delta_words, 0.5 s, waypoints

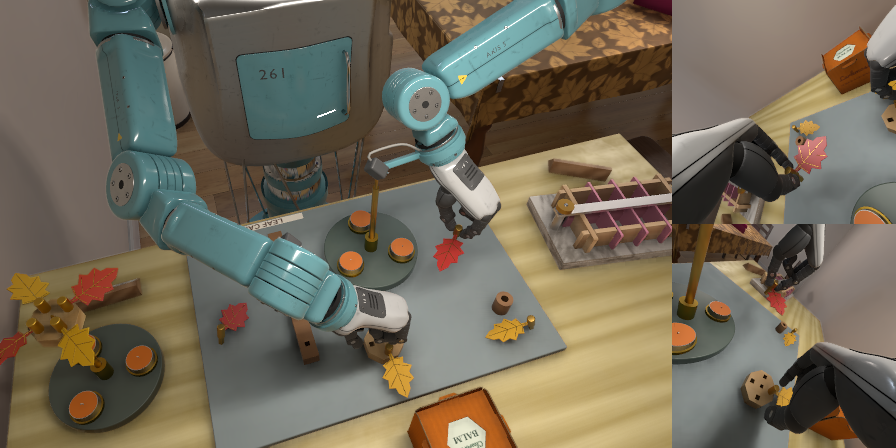R 51 642 303, 0 100 -1, 100 0 10, 20, tips 15 23 124, 15 72 126, 6 43 74. L 181 581 450, 5 99 13, -81 -3 59, 1, tips 15 -34 124, 16 -55 126, 6 -44 63. Base. Camera 715, 0 78 62, 100 1 0

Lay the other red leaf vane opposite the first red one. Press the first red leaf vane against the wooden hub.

R left 56 up 53 away 85 tipnear 12 cw 1 tipleft 2 close 1t500500500i500500500m500500500 L left 51 up 13 near 53 tipnear 5 cw 40 tipleft 5 close 1t501490497i502511496m500500500 B500500500
